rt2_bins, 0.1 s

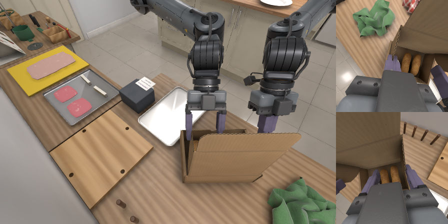R 377 -42 1054, 64 -4 -77, -9 -100 -3, 73. L 384 127 1051, 47 1 -88, 3 -100 1, 2. Base. Camera 593 -151 1446, -61 3 -79, 6 100 -1

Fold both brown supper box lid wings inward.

0 124 129 125 128 124 128 59 124 128 124 128 119 128 254 128 128 128
